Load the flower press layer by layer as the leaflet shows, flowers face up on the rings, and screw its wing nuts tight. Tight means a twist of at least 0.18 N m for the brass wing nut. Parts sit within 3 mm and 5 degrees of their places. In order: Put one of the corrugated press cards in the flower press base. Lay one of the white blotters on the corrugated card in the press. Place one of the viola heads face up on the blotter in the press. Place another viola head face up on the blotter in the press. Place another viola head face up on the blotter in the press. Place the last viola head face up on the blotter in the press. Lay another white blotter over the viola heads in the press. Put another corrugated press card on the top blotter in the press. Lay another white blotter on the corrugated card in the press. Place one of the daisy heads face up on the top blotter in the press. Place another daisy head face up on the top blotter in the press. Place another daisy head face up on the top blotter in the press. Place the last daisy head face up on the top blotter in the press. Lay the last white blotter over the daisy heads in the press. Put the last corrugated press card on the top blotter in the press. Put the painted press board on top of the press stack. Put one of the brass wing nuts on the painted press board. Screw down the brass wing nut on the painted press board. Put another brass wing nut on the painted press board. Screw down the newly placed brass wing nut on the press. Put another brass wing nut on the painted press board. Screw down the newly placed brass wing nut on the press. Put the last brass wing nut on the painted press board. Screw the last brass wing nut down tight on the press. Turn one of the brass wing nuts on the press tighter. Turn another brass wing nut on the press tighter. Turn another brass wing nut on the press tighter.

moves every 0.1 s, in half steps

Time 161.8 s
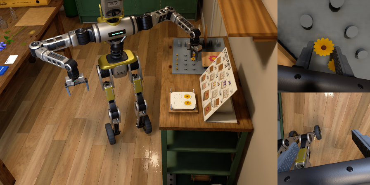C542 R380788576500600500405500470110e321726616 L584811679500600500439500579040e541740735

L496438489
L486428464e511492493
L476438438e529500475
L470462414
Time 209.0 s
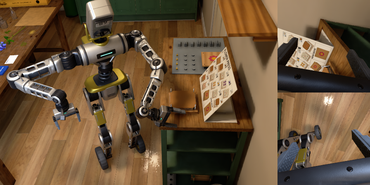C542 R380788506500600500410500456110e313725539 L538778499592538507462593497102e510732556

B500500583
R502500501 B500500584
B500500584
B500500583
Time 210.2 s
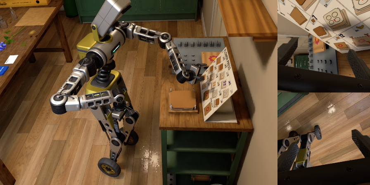C542 R456788503500600500459500409110e384725485 L583778597567538564472592474102e525732624

B500500548
B500500542
B500500535
B500500528
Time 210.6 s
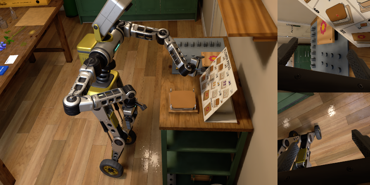C542 R469788508500600500470500405110e401725482 L583778616559538571476592471102e522732638

L500500497 B500500521
R498500499 B500500513
L500500497500502500500 B500500505
hold
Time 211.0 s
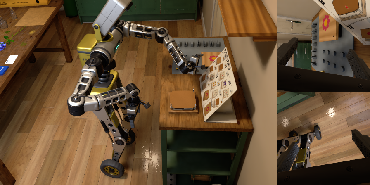C542 R472788509500600500473500404110e406725481 L583778621557538573477592470102e521733642

hold
hold
hold
L504504514501510498474
L508508531501522496500
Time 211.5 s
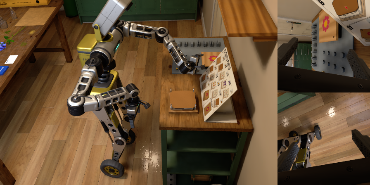C542 R472788509500600500473500404110e406725481 L583778622560537571476593471102e522732644

L512512544502528494500
L513512550502532494500
L513514550502536494500
L511514549502536494500
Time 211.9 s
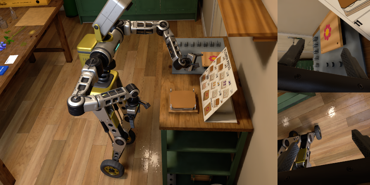C542 R472788509500600500473500404110e406725481 L586781632577533555474594479076e524729663

L511514549502534494500
L511514549502534494500
L510516550502536494500
L508514549502536494500e472510595
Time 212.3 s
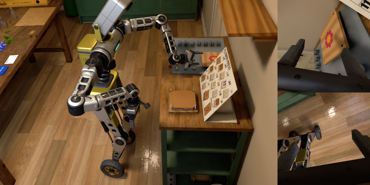C542 R472788509500600500473500404110e406725481 L588784643590529533474596488076e521727681

L508514549502536494500e461524601
L508514549502536494500e454524597
L510514547504536493500e454514582
L508514546501536493500e452512572
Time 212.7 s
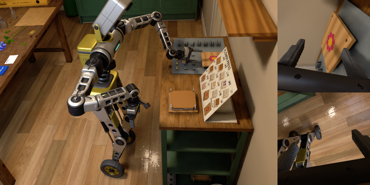C542 R472788509500600500473500404110e406725481 L590787653597524509476597496076e512731701

L508518546501536493500e449514567
L508526546502534494500
L511540530503522497500
L515548510501510498500
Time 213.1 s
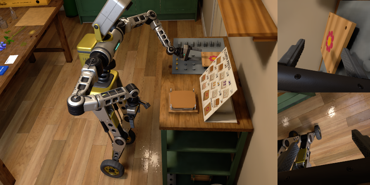C542 R472788509500600500473500404110e406725481 L592793662597520487480598502076e504734711

L511534499
hold
L500500500500500500500
L500500500
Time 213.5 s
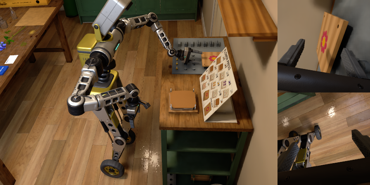C542 R472788509500600500473500404110e406725481 L593797662597520485480598503076e505737709

L500496503
L490474515
L482458527
L492490522
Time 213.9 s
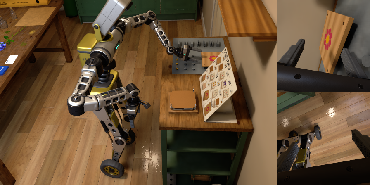C542 R472788509500600500473500404110e406725481 L591793665597520486480598503076e502734713

L509532508e513512485
L511536499
hold
L499500502
